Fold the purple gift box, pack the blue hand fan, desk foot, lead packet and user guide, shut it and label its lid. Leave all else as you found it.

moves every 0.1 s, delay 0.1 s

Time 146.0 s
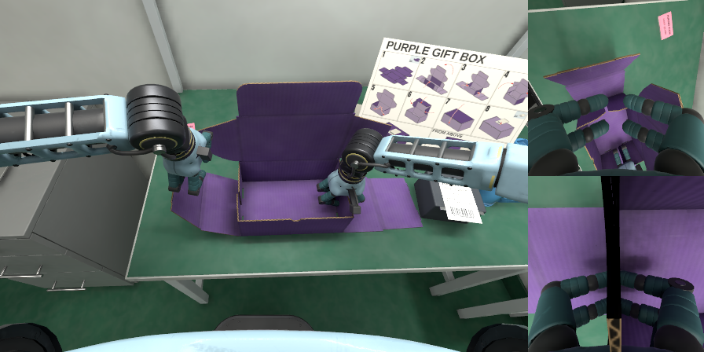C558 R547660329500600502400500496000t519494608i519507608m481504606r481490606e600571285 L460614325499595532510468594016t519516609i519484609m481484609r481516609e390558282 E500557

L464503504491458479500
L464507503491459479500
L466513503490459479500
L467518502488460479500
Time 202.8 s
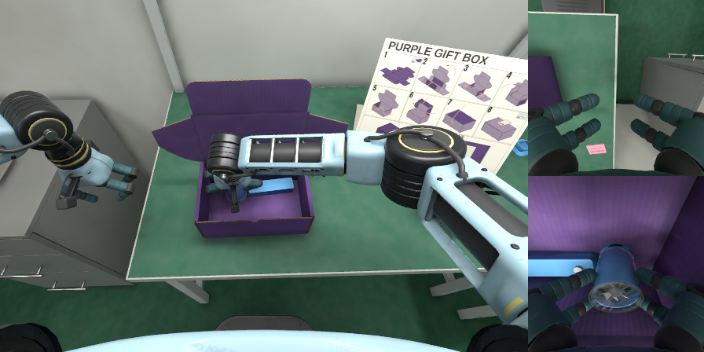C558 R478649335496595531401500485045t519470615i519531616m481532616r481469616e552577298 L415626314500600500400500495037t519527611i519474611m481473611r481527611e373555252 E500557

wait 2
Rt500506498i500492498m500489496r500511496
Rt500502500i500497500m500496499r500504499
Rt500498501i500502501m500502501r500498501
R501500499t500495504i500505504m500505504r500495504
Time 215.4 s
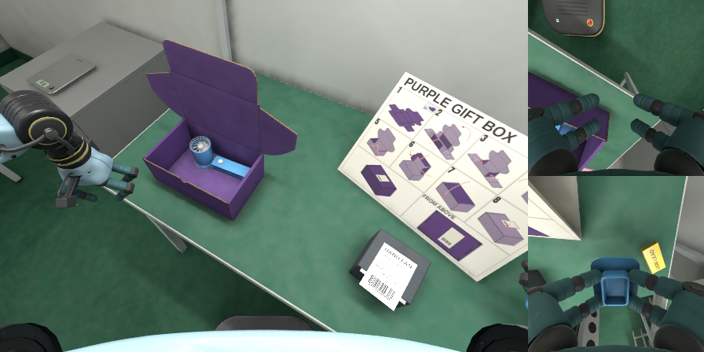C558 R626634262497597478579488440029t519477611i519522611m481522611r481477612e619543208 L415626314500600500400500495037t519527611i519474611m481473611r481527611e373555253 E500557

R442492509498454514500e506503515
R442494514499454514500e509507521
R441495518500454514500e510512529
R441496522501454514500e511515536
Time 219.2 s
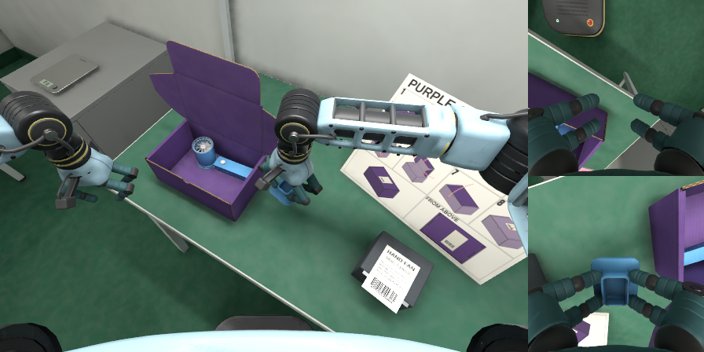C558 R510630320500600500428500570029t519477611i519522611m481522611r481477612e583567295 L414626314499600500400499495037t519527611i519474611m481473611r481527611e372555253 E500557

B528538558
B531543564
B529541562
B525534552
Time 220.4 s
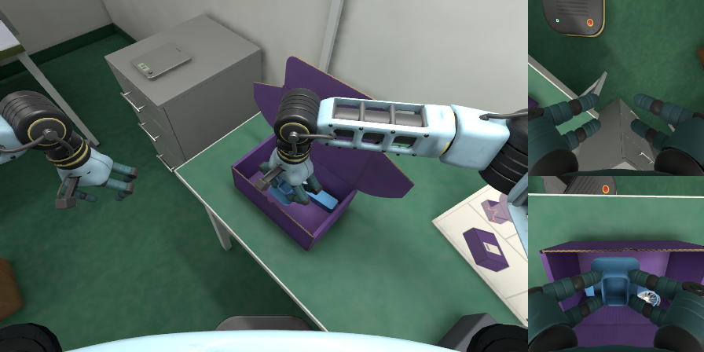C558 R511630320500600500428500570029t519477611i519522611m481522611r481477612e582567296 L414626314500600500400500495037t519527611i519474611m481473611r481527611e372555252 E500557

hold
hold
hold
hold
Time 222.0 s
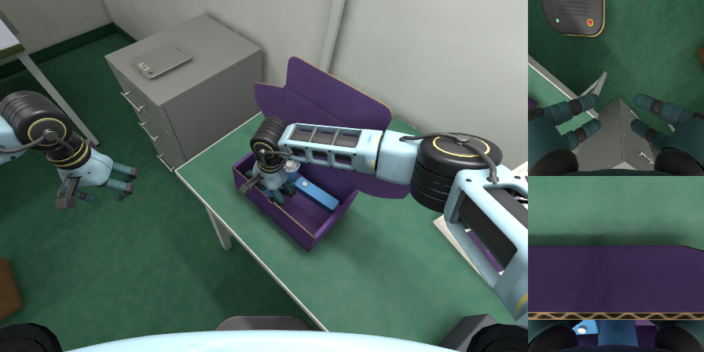C558 R501659333500600500428501570029t519477611i519522611m481522611r481477612e564579297 L415626314500600500400500495037t519527611i519474611m481473611r481527611e373555252 E500557

hold
hold
hold
hold
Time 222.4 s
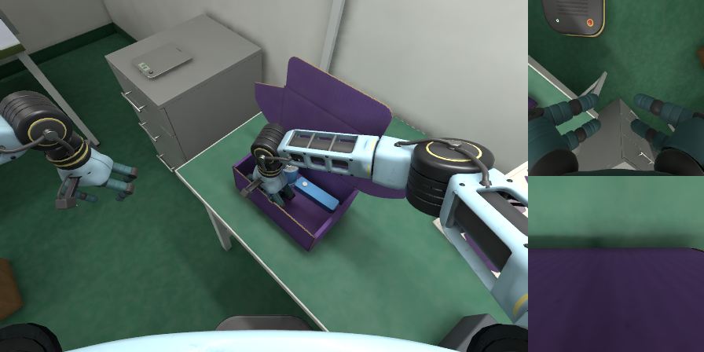C558 R501662333500600500428500570029t519477610i519522611m481522611r481477612e563581296 L415626314500600500400500495037t519527611i519474611m481473611r481527611e373555252 E500557

Ri500498499m500498499r500502499
Rt500501500i500499500m500499500r500501500
Rt500499500i500501500m500501500r500499500
Rt500497500i500503500m500503500r500496500
Rt500496501i500505500m500505500r500495500
Rt500488507i500513506m500513506r500487506
Rt500492506i500513507m500510506r500487507
Rt500492505i500512506m500509505r500488506
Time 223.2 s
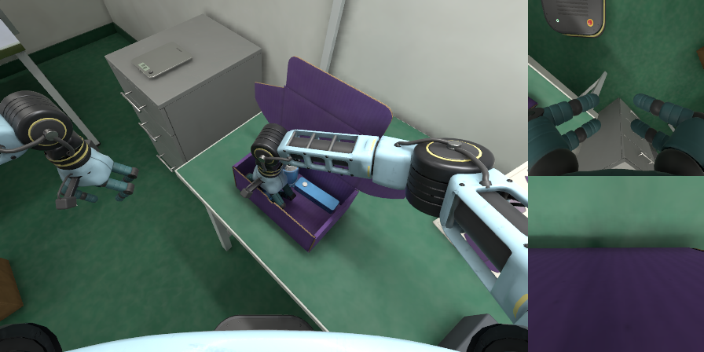C558 R501662333500600500428500570038t519473612i519527612m481527612r481473612e563581296 L415626314500600500400500495037t519527611i519474611m481473611r481527611e373555252 E500557

R502500498i500504502m500503502r500491504
R502481498t500495503i500499499m500501500r500495502
R502458498m500499499r500498500
R501437499t500499500i500498499r500502499
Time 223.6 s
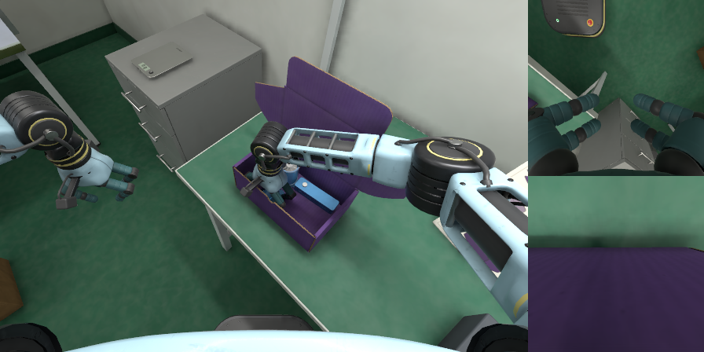C558 R501661333501600500428501570052t519466617i519535617m481534617r481464618e563580296 L415626314500600500400500495037t519527611i519474611m481473611r481527611e373555252 E500557

R502430497t500502498r500503498
R507432489
R514440479t500501499
R524453464
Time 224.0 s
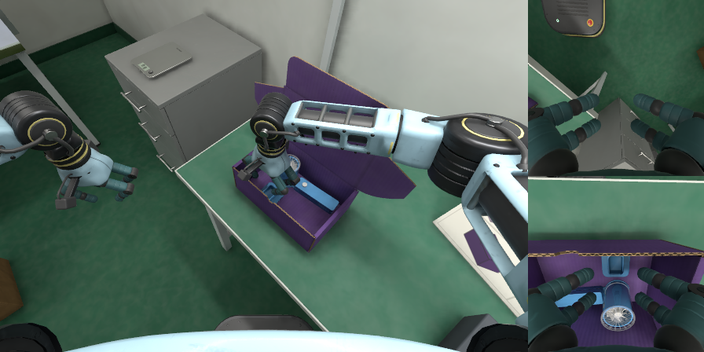C558 R502639332500600501428499570050t519467616i519533616m481533616r481466617e570570299 L415626314500600500400500495037t519527611i519474611m481473611r481527611e373555252 E500557

R533465453
R537474446
R538477446
R533481451
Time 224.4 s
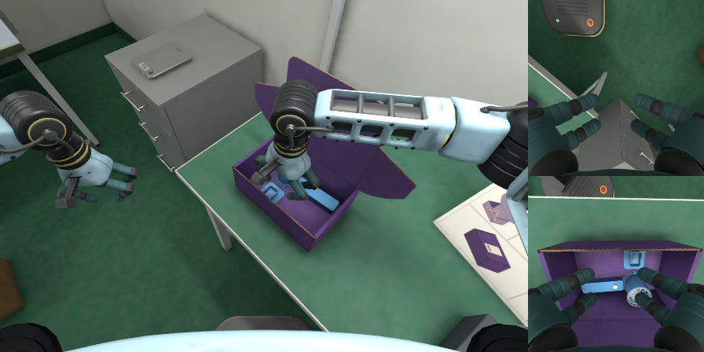C558 R510626319500600501428499570050t519467616i519533616m481533616r481467616e584565295 L415626314500600500400500495037t519527611i519474611m481473611r481527611e373555252 E500557

R528484459
R518490473
hold
hold
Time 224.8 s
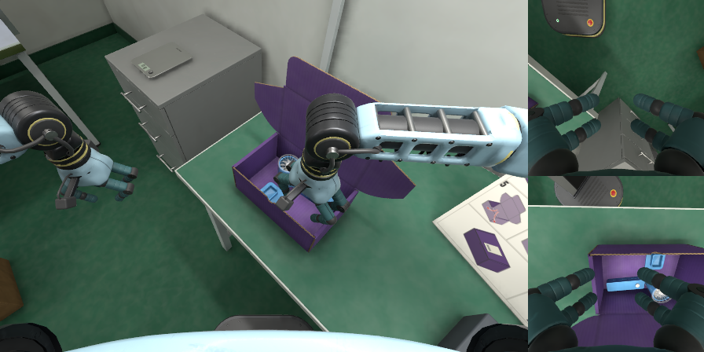C558 R520620305500600501428499570050t519467616i519533616m481533616r481467616e595562290 L415626314500600500400500495037t519527611i519474611m481473611r481527611e373555252 E500557

hold
hold
hold
B500500497
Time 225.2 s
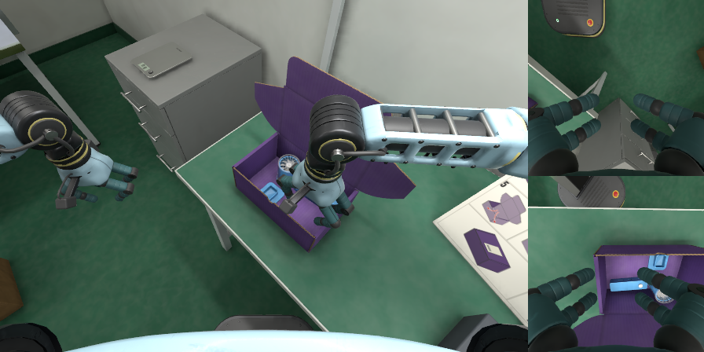C558 R521620304500600500428500570050t519467616i519533616m481533616r481467616e596562289 L415626314500600500400500495037t519527611i519474611m481473611r481527611e373555252 E500557

B500500486
B500500471
R502500499 B500500456
B500500444
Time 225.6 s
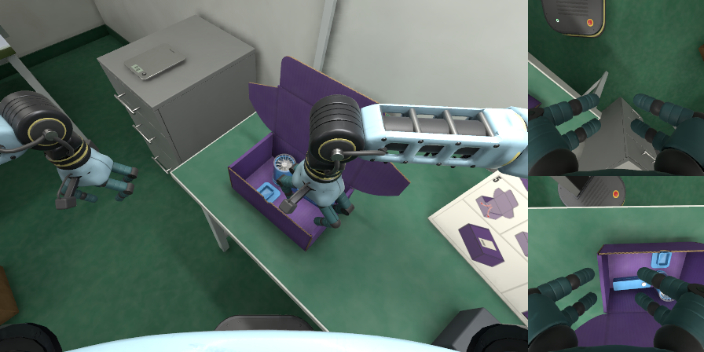C558 R521620304500600500428500570050t519467616i519533616m481533616r481467616e597562288 L415626314500600500400500495037t519527611i519474611m481473611r481527611e374555254 E500557

B500500433
B500500426
B500500424
B500500425
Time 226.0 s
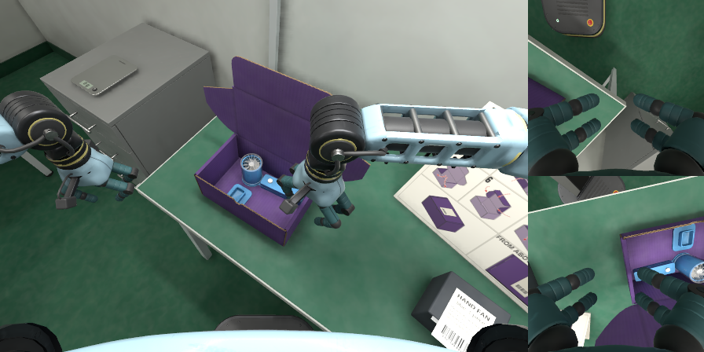C558 R521620304500600500428500570050t519467616i519533616m481533616r481467616e596562289 L415626314500600500400500495037t519527611i519474611m481473611r481527611e373555252 E500557

B501500428
B501500435
B500500446
B500500460
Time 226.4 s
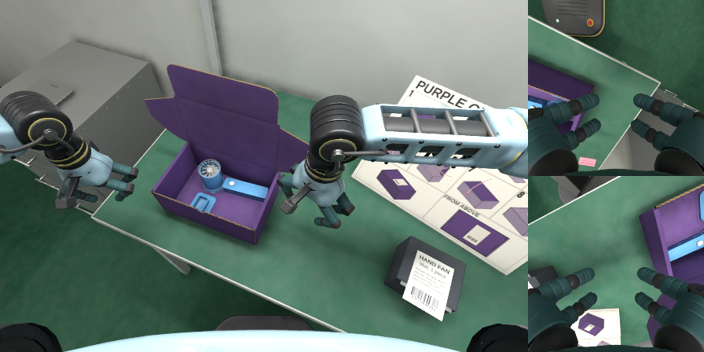C558 R521620304500600500428500570050t519467616i519533616m481533616r481467616e596562289 L415626314500600500400500495037t519527611i519474611m481473611r481527611e373555252 E500557

B500500474
hold
hold
hold
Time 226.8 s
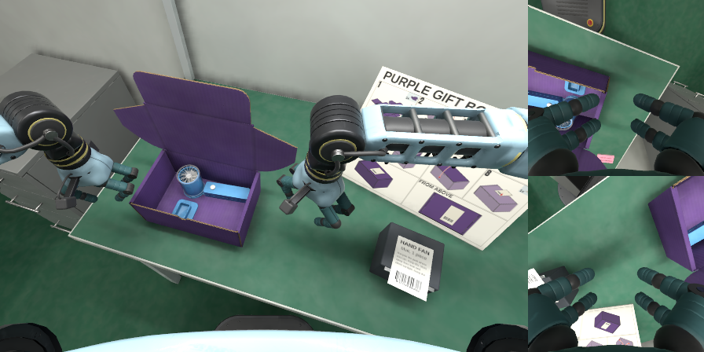C558 R521620304500600500428500570050t519467616i519533616m481533616r481467616e595562289 L415626314500600500400500495037t519527611i519474611m481473611r481527611e373555252 E500557

hold
hold
R504500498500503500500
R519503493499515499500
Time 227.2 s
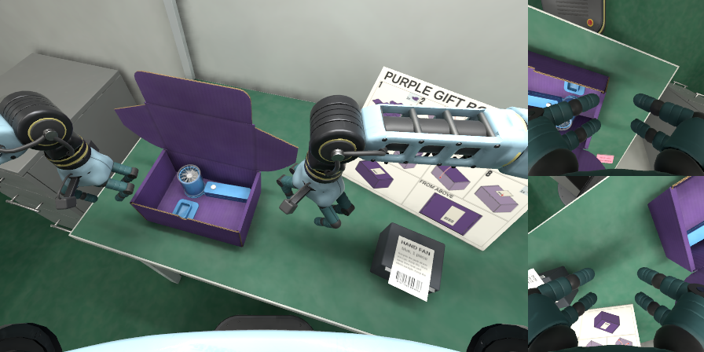C558 R521620304500600500428500570050t519467616i519533616m481533616r481467616e596562289 L415626314500600500400500495037t519527611i519474611m481473611r481527611e373555252 E500557

R537506488497530498500
R549509484497541497500
R553510483497546497500
R552510484497547496500
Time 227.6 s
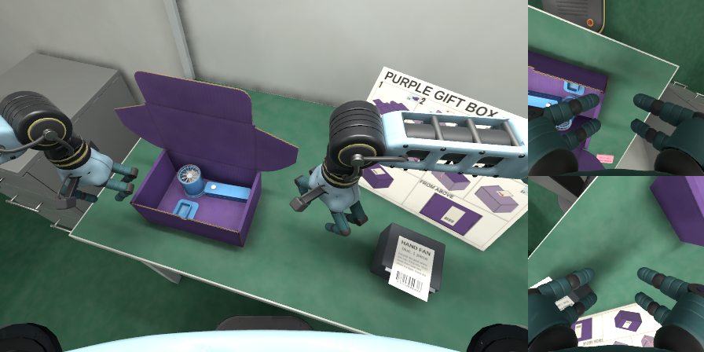C558 R530622301502600498449503586050t519467616i519533616m481533616r481467616e603562283 L415626314500600500400500495037t519527611i519474611m481473611r481527611e373555252 E500557

R549509486497547496500
R546509488497547495500
R544508489498547495500
R542508489499547494500
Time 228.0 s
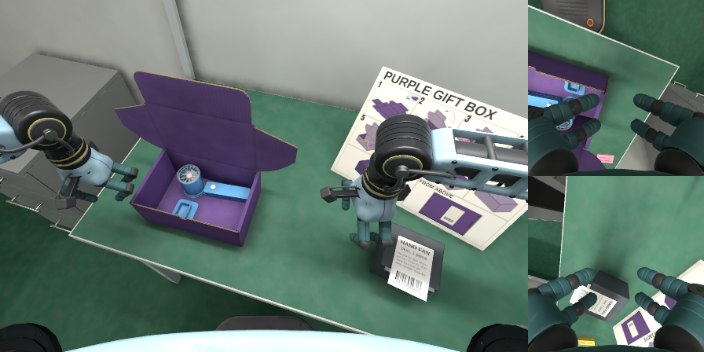C558 R546625297503600493502507600050t519467616i519533616m481533616r481467616e614562270 L415626314500600500400500495037t519527611i519474611m481473611r481527611e373555252 E500557

R541508489499547494500
R539508489500547493500
R538507491500547493500
R537507491501547493500
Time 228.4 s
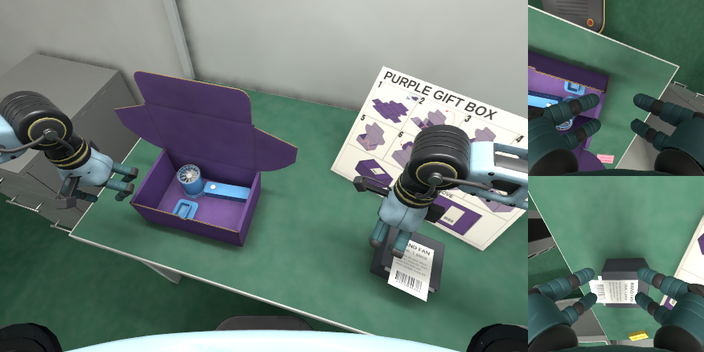C558 R559628294504599490549507587050t519467616i519533616m481533616r481467616e621560257 L415626314500600500400500495037t519527611i519474611m481473611r481527611e373555252 E500557

R536507491501547493500
R535507490501547493500
R534506490502546493500
R534506490502546493500
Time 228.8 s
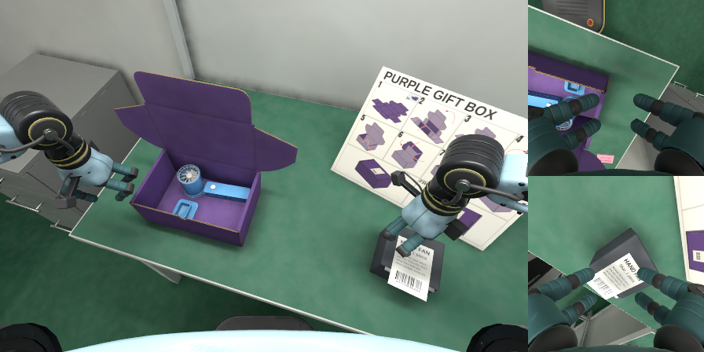C558 R573631291506599488591500542050t519467616i519533616m481533616r481467616e624558247 L415626314500600500400500495037t519527611i519474611m481473611r481527611e373555252 E500557

R534506490503546493500
R534506490503547494500
R534506489503547494500
R534506489504547494500e501492473
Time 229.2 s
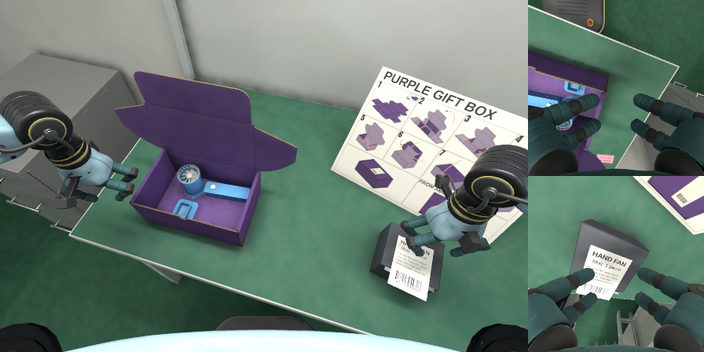C558 R584633288506599487599492489050t519467616i519533616m481533616r481467616e625554238 L415626314500600500400500495037t519527611i519474611m481473611r481527611e373555252 E500557

R534505488504547493500e500493474
R535505488504547493500e499493472
R535505487504546494500
R536506486505546495500
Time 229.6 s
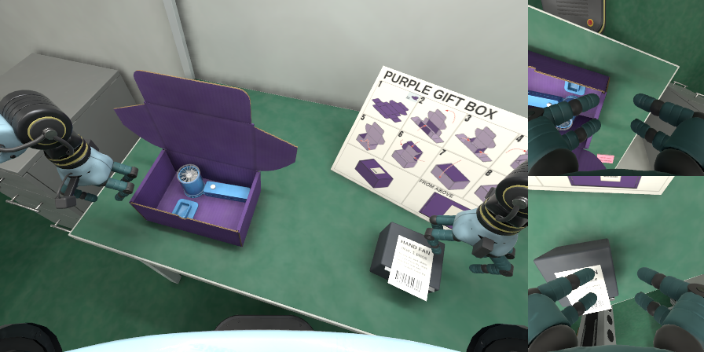C558 R596634284506599488578487438050t519467616i519533616m481533616r481467616e625551228 L415626314500600500400500495037t519527611i519474611m481473611r481527611e373555252 E500557

R537506486505546495500
R539506486505547495500
R540507485505547496500e494495478
R542507485506547496500e494495478
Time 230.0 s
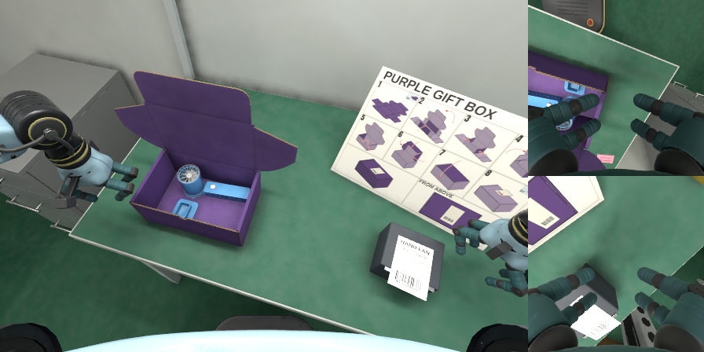C558 R608637280506599490534489407050t519467616i519533616m481533616r481467616e624548220 L415626314500600500400500495037t519527611i519474611m481473611r481527611e373555252 E500557

R543507485506547497500e494497479
R545507484506546497500e494497481
R546508484506546498500e494499483
R548508483506546499500
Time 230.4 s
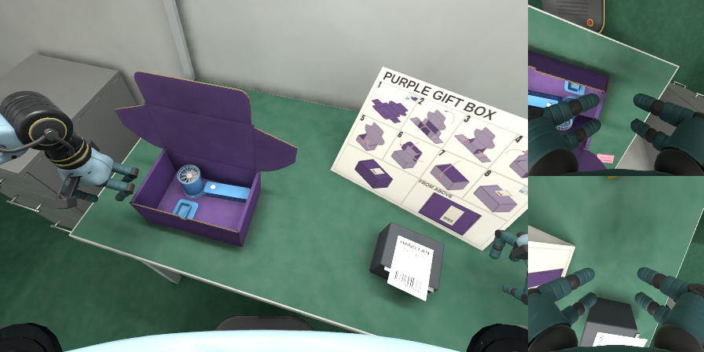C558 R623640276504600494479495402050t519467616i519533616m481533616r481467616e622547213 L415626314500600500400500495037t519527611i519474611m481473611r481527611e373555252 E500557

R550508484507547499500
R552509483507547500500
R554510483507547501500e499507495
R556511483506546502500
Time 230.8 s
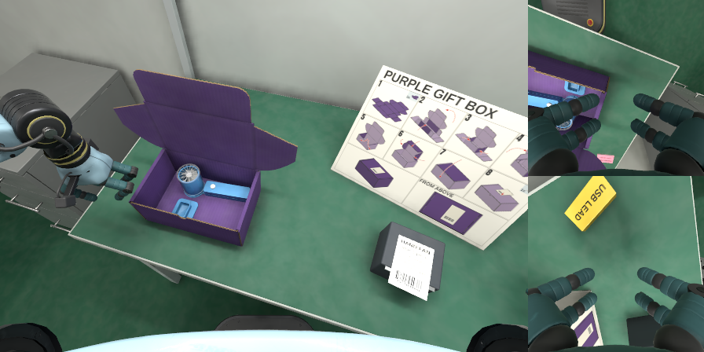C558 R639642271503600499431501427050t519467616i519533616m481533616r481467616e620546209 L415626314500600500400500495037t519527611i519474611m481473611r481527611e373555252 E500557

R557511484506546503500
R555511485506542504500
R550510488505537503500
R534506492504525502500
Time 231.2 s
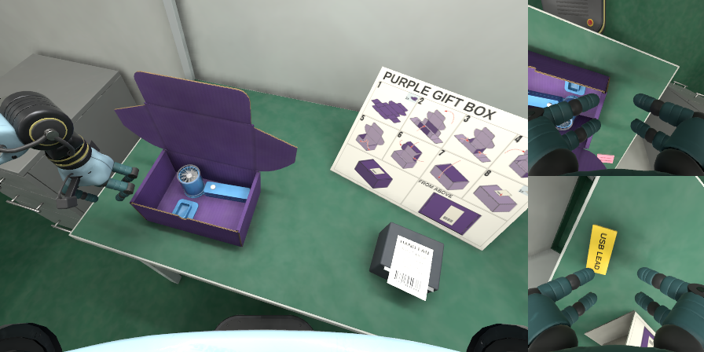C558 R658647266500600505404501473050t519467616i519533616m481533616r481467616e621550210 L415626314500600500400500495037t519527611i519474611m481473611r481527611e372555253 E500557

hold
hold
hold
R499499499
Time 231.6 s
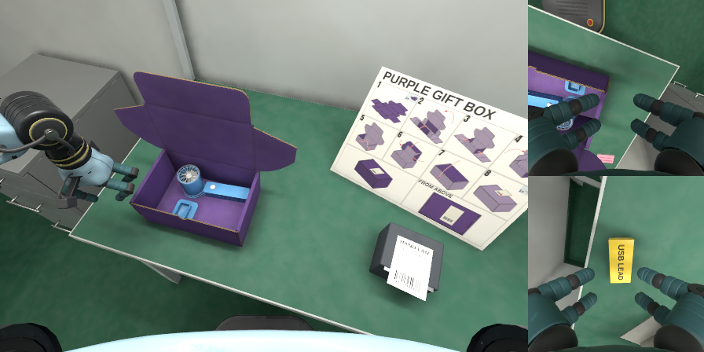C558 R667649264499600509400499495050t519467616i519533616m481533616r481467616e622552213 L415626314500600500400500495037t519527611i519474611m481473611r481527611e372555252 E500557

hold
R498507498
R495520496e502507505
R493531495
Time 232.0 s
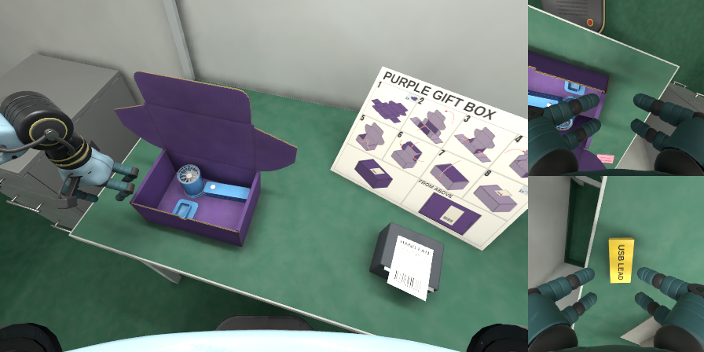C558 R667649264499600509400500495050t519467616i519533616m481533616r481467616e622552213 L415626314500600500400500495037t519527611i519474611m481473611r481527611e372555253 E500557

R494534496
R497529498
R499524499
R500517499e503501517
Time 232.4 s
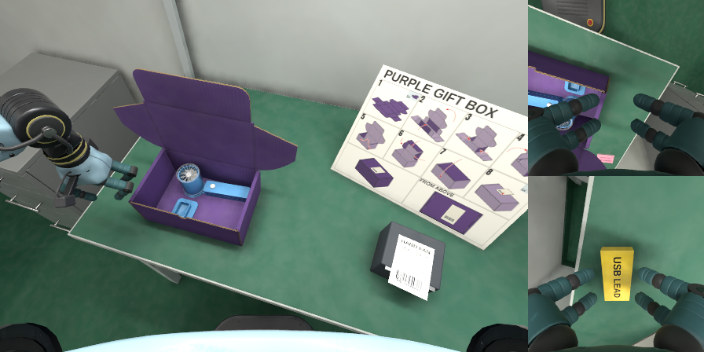C558 R665658263499600509400500495050t519467616i519533616m481533616r481467616e623554217 L415625314500600500400500495037t519527611i519474611m481473611r481527611e372555252 E500557

Re502500511
hold
hold
hold
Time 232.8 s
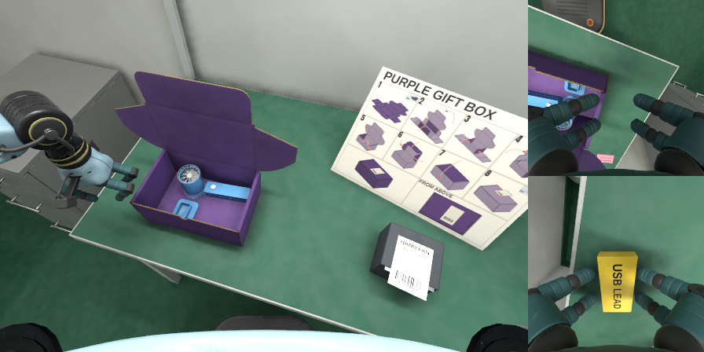C558 R665663263499600509400500495049t519468616i519532616m481533616r481467616e625556221 L415626314500600500400500495037t519527611i519474611m481473611r481527611e373555253 E500557

R500503499500501500500
hold
Rt500499501
Ri500501501
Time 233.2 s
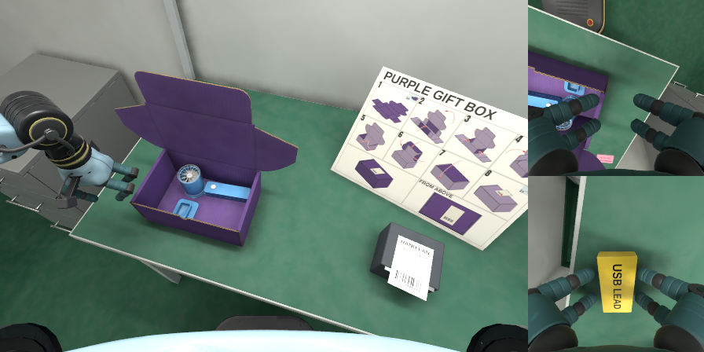C558 R665663263500600508400500495049t519468616i519532616m481533616r481467616e625556222 L415626314500600500400500495037t519527611i519474611m481473611r481527611e373555253 E500557

Rt500505496i500495496m500495496r500506496 L498497499
L480489499
R500503499t500505496i500495496m500495496r500505496 L460479499
Rt500503497i500497497m500497497r500503497e501497503 L443472498
R499501498t500503497i500497497m500497497r500502497 L436469498
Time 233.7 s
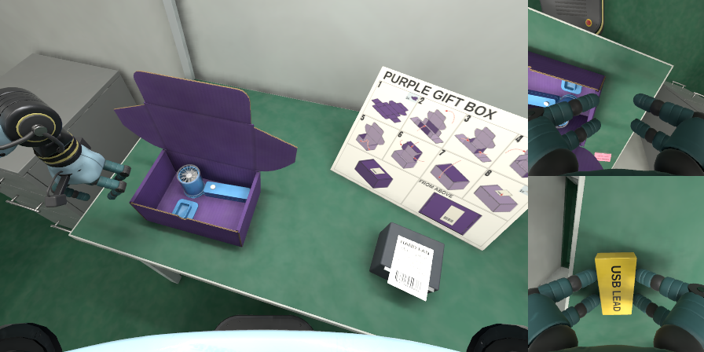C558 R665664263499600508400500496040t519472612i519528612m481529613r481472613e624556222 L411625314500600500400500495037t519527611i519474611m481473611r481527611e372555249 E500557

Rt500500501i500500501m500499500r500500499 L437470498
R499501499t500501500i500497500m500497500r500503500 L440471498
Rt500503499i500495499m500495499r500505499 L448475498
R499500500t500505498i500492497m500492497r500508498e501498502 L458479499
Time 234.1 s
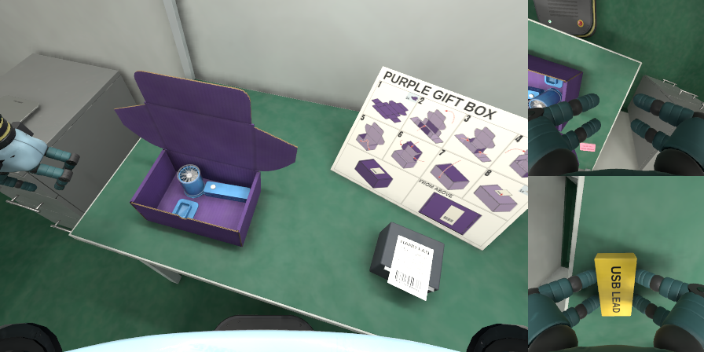C558 R665664263500600508400500495037t519473611i519527611m481527611r481473611e625555223 L389613314501600500400501495037t519527611i519474611m481473611r481527611e370553240 E500557

R500496500r500507497e500496499 L474487499
R499488500e500491494
R496470501500499501500
R490453502
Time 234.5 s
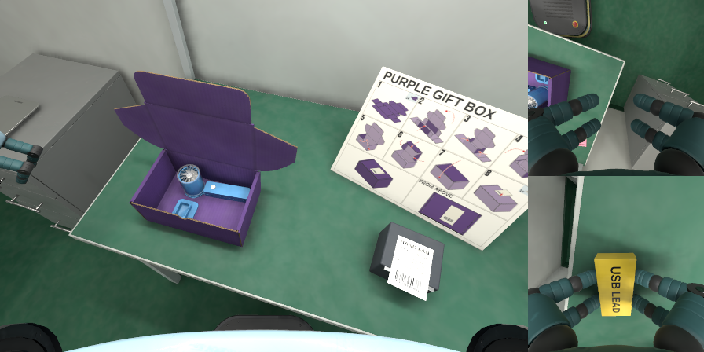C558 R665663263499600508400500495035t519474611i519525611m481525611r481474611e624554223 L378608314501600500400501495037t519527611i519474611m481473611r481527611e370553237 E500557

R471452509500497503500
R451460516500495505500
R434473523500493507500e493485483
R427480526500492508500e495491489
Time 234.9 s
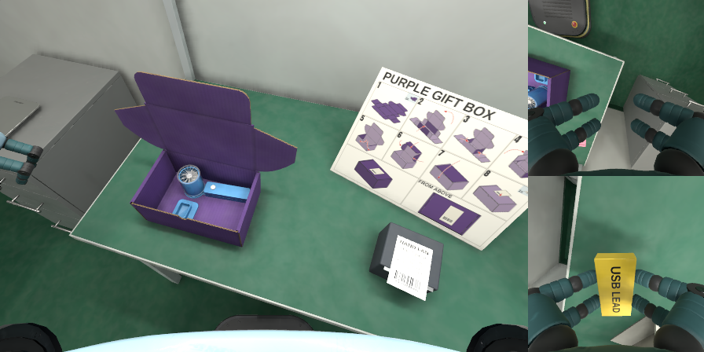C558 R657650265497600508400497493035t519474611i519525611m481525611r481474611e622547214 L378609314500600500400500495037t519527611i519474611m481473611r481527611e370553238 E500557

R425484527500492508500
R424486527500493508500
R423488527500493507500
R423490527500493506500
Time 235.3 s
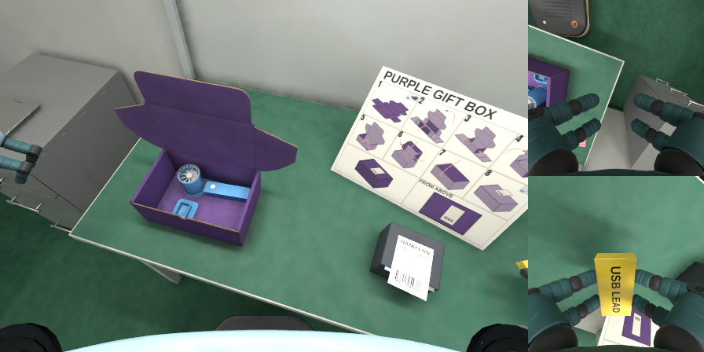C558 R633643274489599507402490484035t519474611i519525611m481525611r481474611e621543211 L378608314500600500400500495037t519527611i519474611m481473611r481527611e370553238 E500557

R423492526501493506500e505508515
R423493526501493505500
R422494525501493505500
R421494524501493504500 L500499499
